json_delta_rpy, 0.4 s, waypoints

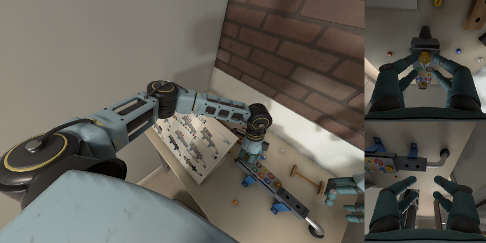R 377 -342 1052, -33 10 -94, -28 -96 0, 33, tips 19 -24 131, 19 25 131, -19 24 131, -19 -24 131. L 438 -111 972, -11 -32 -94, 95 -32 0, 29, tips 18 23 131, 19 -23 131, -19 -23 131, -19 23 131. Base. Camera 118 35 1496, 52 31 -80, 50 -86 0

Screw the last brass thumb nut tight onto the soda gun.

{"right": {"position": {"x": -0.1, "y": -0.9, "z": -0.3}, "rotation": {"roll": -0.3, "pitch": -0.2, "yaw": 0.2}, "thumb": {"thumb_x": 0.0, "thumb_y": 0.1, "thumb_z": 0.0}, "index": {"index_x": 0.0, "index_y": -0.1, "index_z": 0.1}, "middle": {"middle_x": 0.0, "middle_y": -0.1, "middle_z": 0.1}, "ring": {"ring_x": 0.0, "ring_y": -0.3, "ring_z": 0.0}}, "left": {"position": {"x": 0.2, "y": 0.3, "z": -0.2}, "rotation": {"roll": -0.4, "pitch": -0.2, "yaw": -1.6}, "grip": 0.17, "thumb": {"thumb_x": 0.0, "thumb_y": -4.0, "thumb_z": 0.0}, "index": {"index_x": 0.0, "index_y": 5.0, "index_z": 0.0}, "middle": {"middle_x": 0.0, "middle_y": 6.6, "middle_z": 0.0}, "ring": {"ring_x": 0.0, "ring_y": -5.0, "ring_z": 0.0}}}
